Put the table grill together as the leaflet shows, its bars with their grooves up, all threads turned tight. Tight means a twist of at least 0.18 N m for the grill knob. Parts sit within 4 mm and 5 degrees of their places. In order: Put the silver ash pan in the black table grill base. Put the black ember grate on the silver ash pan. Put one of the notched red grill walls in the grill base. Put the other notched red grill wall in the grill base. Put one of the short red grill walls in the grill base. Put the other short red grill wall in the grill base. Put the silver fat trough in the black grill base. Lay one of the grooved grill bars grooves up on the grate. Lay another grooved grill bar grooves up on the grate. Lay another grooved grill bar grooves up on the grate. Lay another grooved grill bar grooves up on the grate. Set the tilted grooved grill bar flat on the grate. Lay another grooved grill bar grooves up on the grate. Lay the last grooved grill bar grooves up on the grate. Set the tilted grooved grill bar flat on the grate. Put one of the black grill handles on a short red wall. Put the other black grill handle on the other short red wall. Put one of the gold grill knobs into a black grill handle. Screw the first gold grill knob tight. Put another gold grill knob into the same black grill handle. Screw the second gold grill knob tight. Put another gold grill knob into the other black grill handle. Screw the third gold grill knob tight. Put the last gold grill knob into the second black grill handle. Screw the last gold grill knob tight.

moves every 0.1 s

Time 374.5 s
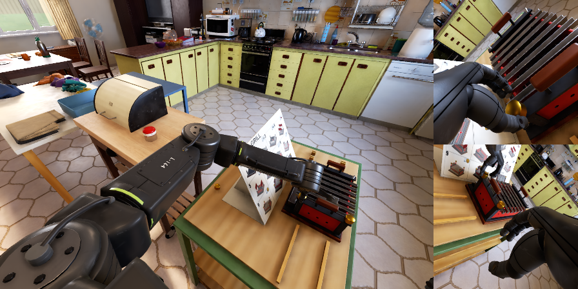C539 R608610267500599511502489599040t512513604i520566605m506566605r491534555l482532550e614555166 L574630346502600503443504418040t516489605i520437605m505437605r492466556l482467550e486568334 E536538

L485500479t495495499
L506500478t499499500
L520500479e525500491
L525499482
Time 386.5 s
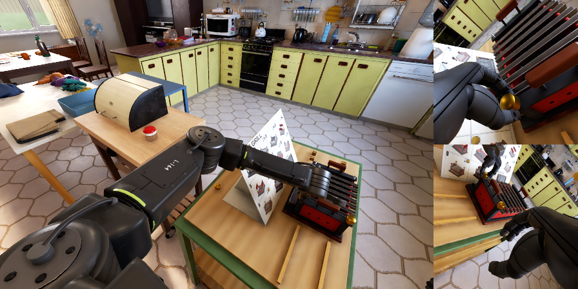C539 R609610267500599511502489599040t512513604i520566605m506566605r491534555l482532550e614555165 L576632343499600500453500412017t514478604i519448605m508450605r492467549l482467544e491569331 E536538

L500499499500518500500
L500499498500518499500
L500499498500519499500e489495505
L500499497500519499500t498467486m497512494r500499499l500499500
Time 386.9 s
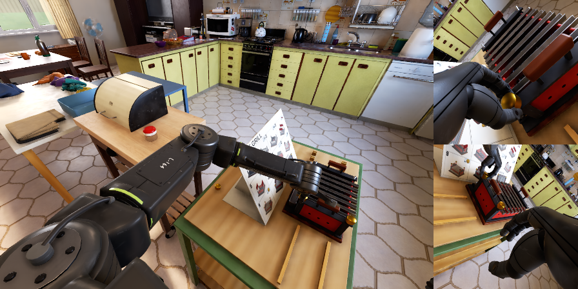C539 R609610266500599511502489599040t512513604i520566605m506566605r491534555l482532550e614555165 L576632343500600500435500424016t518478605i519447605m507451604r492466548l482466543e487568333 E536538

L500499497500519500500
L501499497500519500500
L500499498500519500500t495469486i499518493m499510495r499499500
L500499498500519500500
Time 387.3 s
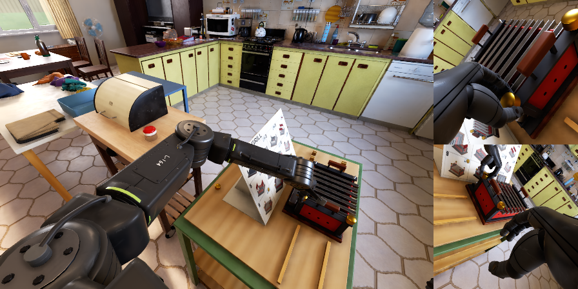C539 R609610266500599511502489599040t512513604i520566605m506566605r491534555l482532550e614555165 L576632343499600500420500440015t519476604i519446605m504452604r492465547l482465543e484567334 E536538

L500499499500519499500t493470486
L500499499500519499500
L500499499500519499500t491471487i496517494r500499499
L500499499500518500500
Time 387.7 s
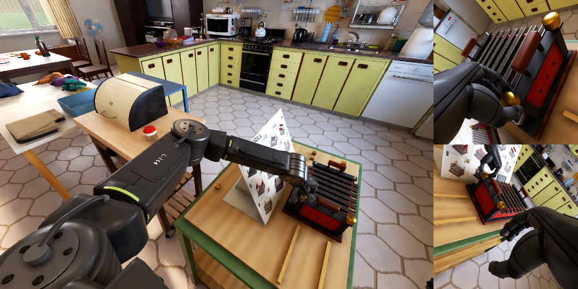C539 R609610266500599511502489599040t512513604i520566605m506566605r491534555l482532550e614555165 L576632343500600501409500459013t520475604i521446605m503453604r491464547l482465543e482566335 E536538

L500499499500517500500t489471486e500496500
L500499499500513500500t488471486i498519493
hold
L500499498t486471486
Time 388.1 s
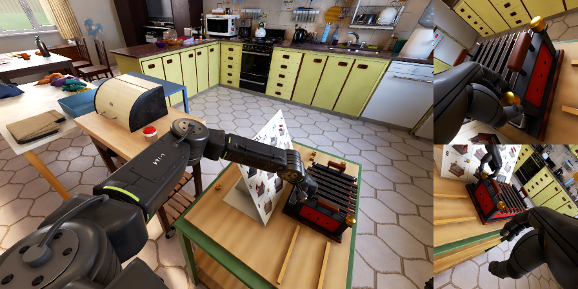C539 R609611267500599511502489599040t512513604i520566605m506566605r491534555l482532550e615555165 L576633343500600501404500473013t521475604i522446606m503453604r491464547l482465543e482566335 E536538

hold
hold
Lt493485495i498509497m501505498
Lt501500500i499500500m500501500
Lt500501500i500499500m500499500
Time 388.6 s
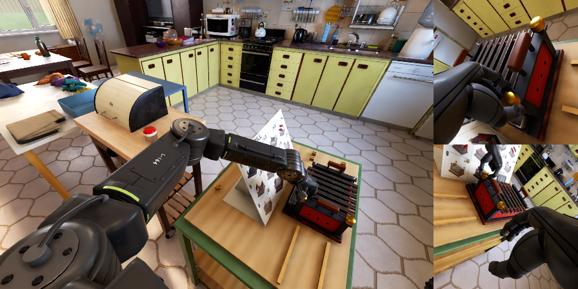C539 R609611266500599511502489599040t512513604i520566605m506566605r491534555l482532550e614555165 L576632343500600501404500473015t523476604i522445606m503453604r491464547l482465543e481566335 E536538

Lt499501500i500498500m500498500
Lt498502500i500498500m500497500
Lt498502500i500497500m500496500
Lt494508500i499493500m500486501r500501503l500500501
Lt492509501i499493500m501482501l501502503
